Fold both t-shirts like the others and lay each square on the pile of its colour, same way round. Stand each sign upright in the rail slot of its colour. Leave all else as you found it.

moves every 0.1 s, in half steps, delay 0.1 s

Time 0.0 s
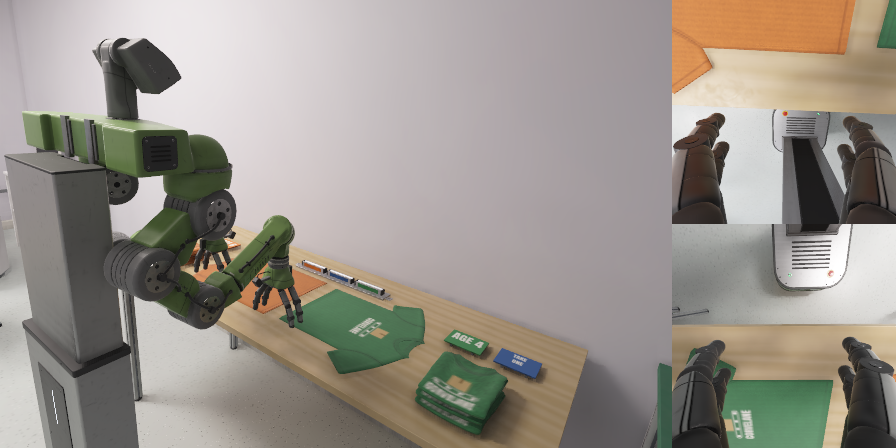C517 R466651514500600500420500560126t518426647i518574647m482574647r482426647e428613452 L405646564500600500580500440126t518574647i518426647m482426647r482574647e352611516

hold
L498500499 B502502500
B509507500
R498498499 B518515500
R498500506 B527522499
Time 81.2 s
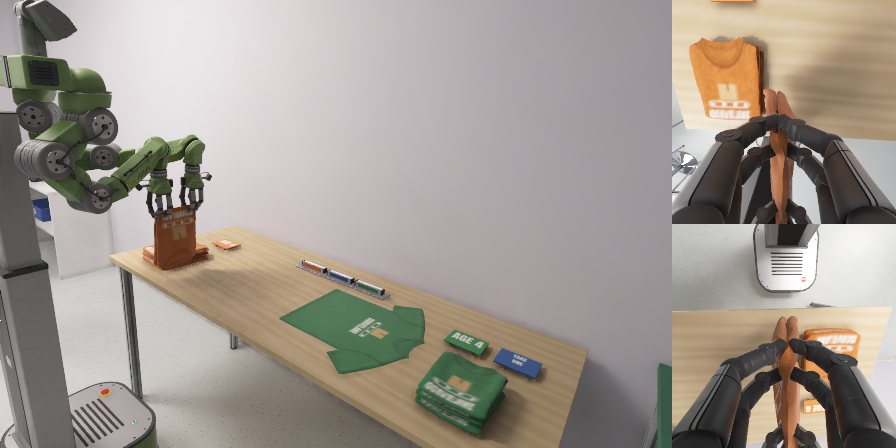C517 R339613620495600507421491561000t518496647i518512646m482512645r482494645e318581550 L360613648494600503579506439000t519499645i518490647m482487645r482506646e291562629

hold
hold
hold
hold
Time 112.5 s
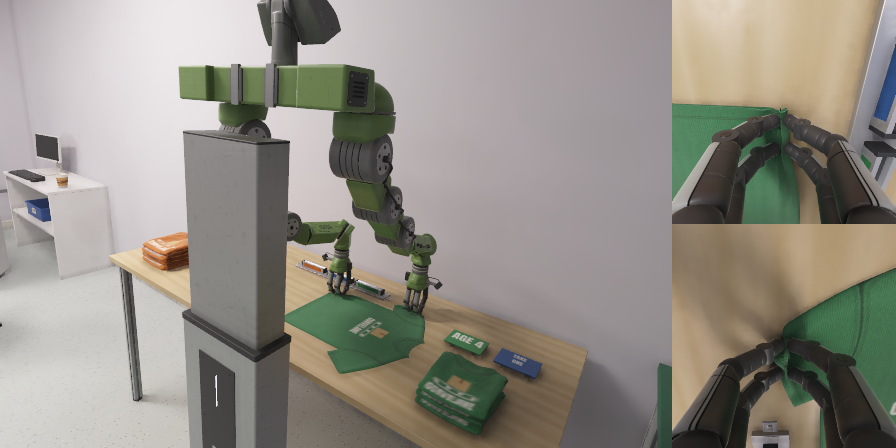C517 R586680586500600500439500421001t519494648i518511647m482511646r482492647e548586527 L515680615500600500561499579002t519505648i518488647m482488647r482507648e463597561

Rt500503499i500500499m500494500r500507499 L497508497t500496498i500503499m500503499r500495498
Rt500505498i500496499m500497499r500505498 Lt500487493i500517492m500516492r500481490
Rt500514493i500482493m500484493r500518491 Lt500478487i500530483m500528483r500468480
Rt500523487i500469484m500471483r500530481 Lt500471482i500539475m500537475r500460471
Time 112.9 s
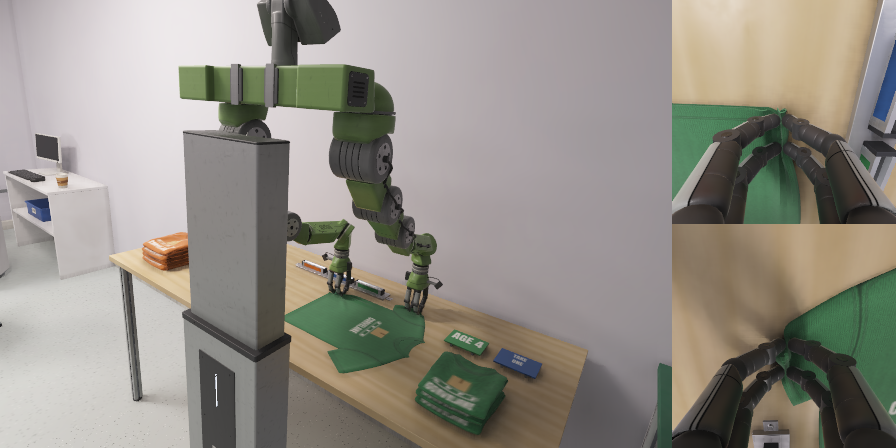C517 R586680586500600500439500421001t518495648i518512647m482510647r482493648e548586527 L515680615500600500561499579000t519504648i518488647m482490647r482506648e463597561

Rt500529482i500462476m500463476r500538473 Li500538476r500461472
Rt500529481
R497506495
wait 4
R495496494 L496502493
R493484496 L497498491
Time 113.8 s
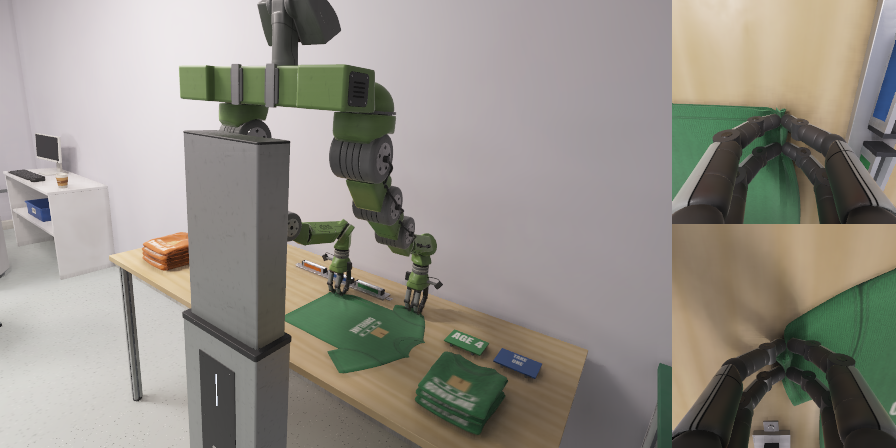C517 R586680586500600500439500421000t518496648i518511647m482509647r482494647e548586527 L515680615501600501561499579000t519503647i518489647m482491647r482505648e462597561

R493476496502500499500 L498496493500502500500
R493472494 L497494495501502498500
R494472492 L495492494502500499500
R496470493502502499500 L495488494503500497500
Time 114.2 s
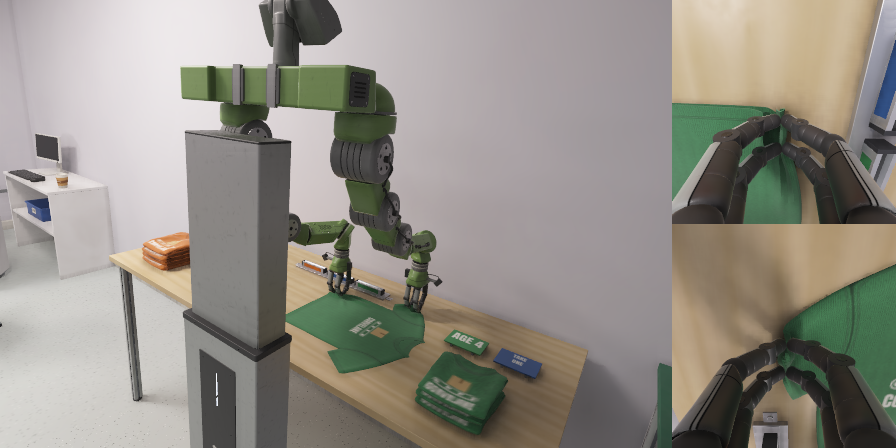C517 R585676586501600501439501421000t518496648i518511647m482509647r482494647e545591522 L514679614501600501562499579000t519503647i518489647m482491647r482505648e461598560

R494468492503500497500 L499486498503500497500
R494468492503500497500 L499486498503500497500
R495464494503500497500 L500484500505500497500
R495462494503500497500 L500482500505500497500
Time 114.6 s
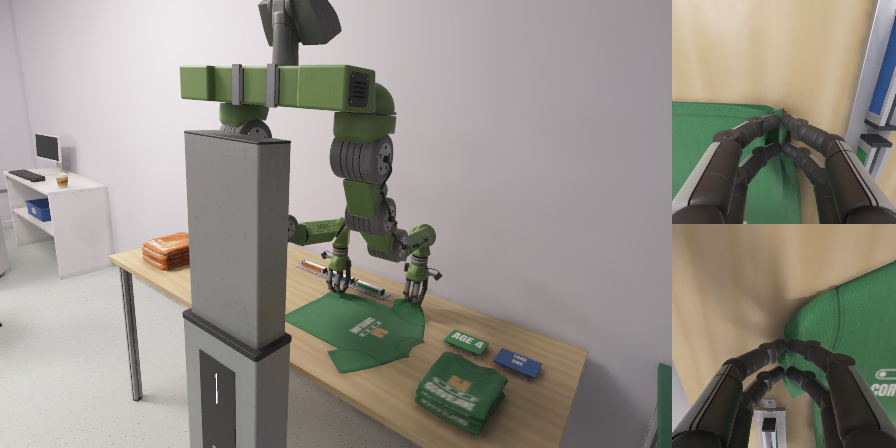C517 R584670585503600503438504421000t518496648i518511647m482509647r482494647e542594518 L514677613503600503562496579000t519503647i518489647m482491647r482505648e459598557

R495460494505500497500 L502478501506500495500
R494458492506500495500 L500476500506500495500
R494456492506500493500 L501472502508500494500
R494452492508500494500 L501470502508500494500
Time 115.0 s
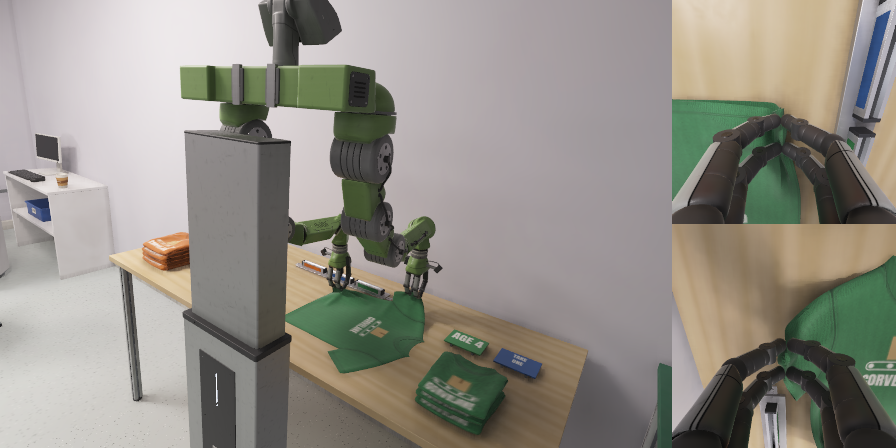C517 R583661584505600507439509422000t518496648i518511647m482509647r482494647e539596513 L515673614506600507561491578000t519503647i518489647m482491647r482505648e457599555

R494450492511500493500 L501468502509500492500
R494450492511500493500 L503466503511500493500
R494448492511500493500 L503462503511500491500
R495444494511500491500 L503458503511500491500
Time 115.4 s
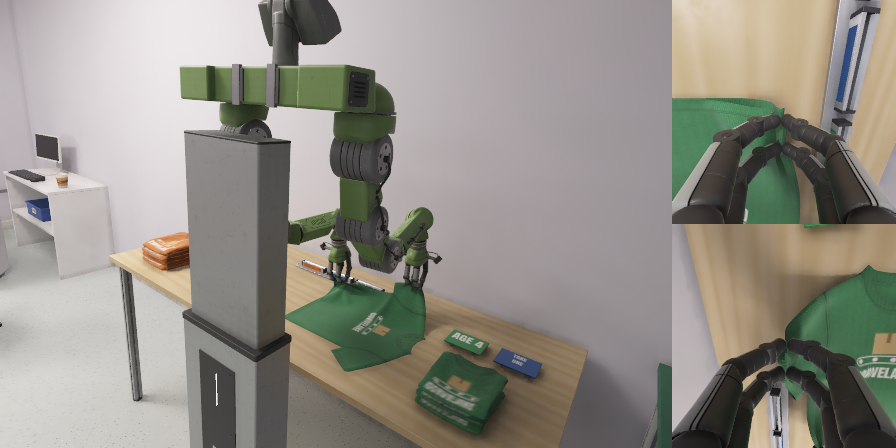C517 R582651582511598514439518423000t518496648i518511647m482509647r482494647e536598508 L515666615511599513561483578000t519503647i518489647m482491647r482505648e454599552

R493444494511500491500 L503456505513500491500m500536476
R493446494511500491500 L503456503513500491500
R497466495 L501472502
Re497488495 L500490500
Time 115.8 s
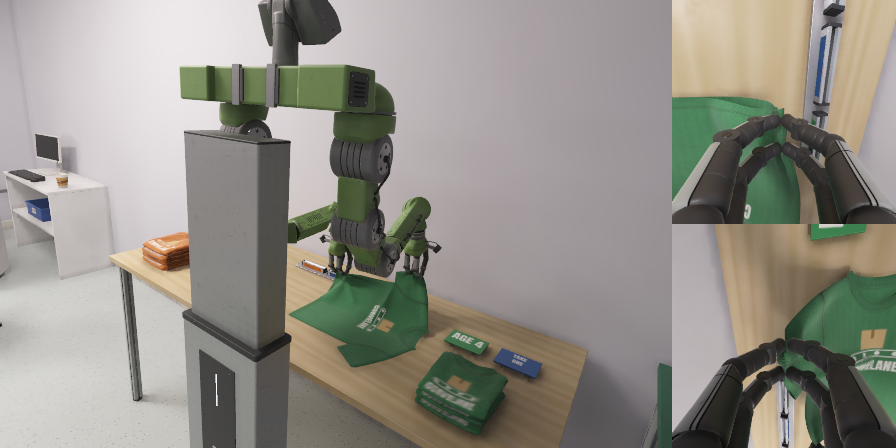C517 R582639582517596522441528424000t518496648i518511647m482509647r482494648e533599503 L516657616517596522559472575000t519503647i518489647m482491647r482505648e451599548

L500498500501500498500
hold
hold
hold
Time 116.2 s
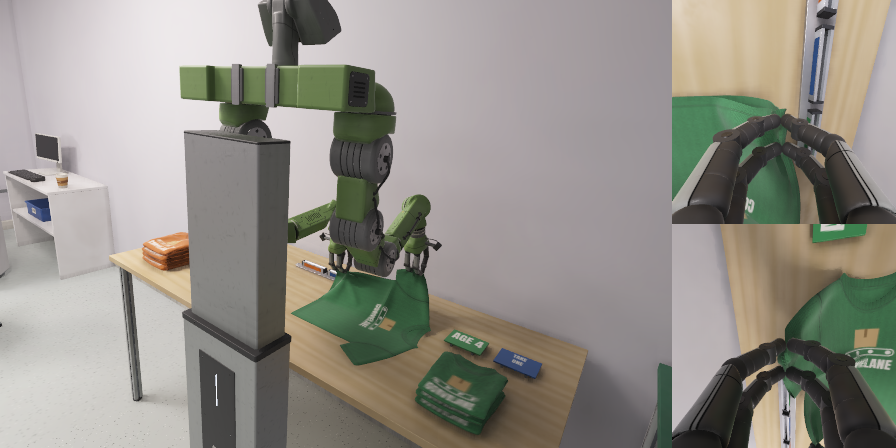C517 R582638582518596523441529425000t518496648i518511647m482509646r482494648e533599503 L517656617519596523559470575000t519503647i518489647m482491647r482505648e450599548

hold
R497496497
R499496498 L499498498
hold
